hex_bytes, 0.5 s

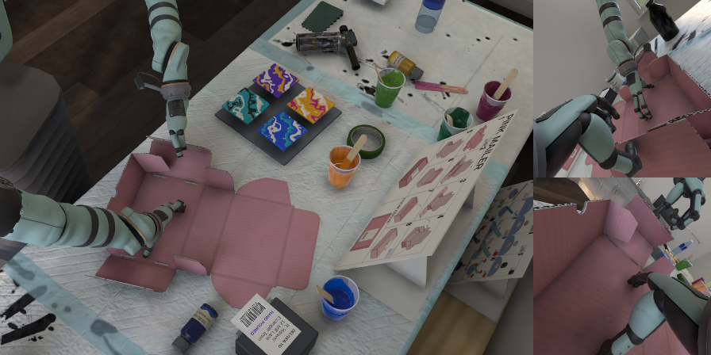R -180 1087 591, 1 100 0, 45 -1 89, 81, tips 13 -25 94, 17 102 95, 3 106 94. L -151 980 749, 5 97 -24, -21 24 95, 28, tips 13 -12 90, 13 -69 92, 5 -36 62. Base. Camera 1089, 4 82 57, 100 -5 0

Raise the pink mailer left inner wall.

8017FB8008008008000007F47DC7EA80981D7F480980C7FF93C56A8BE800800800A217FA814802800800800800800800800800800
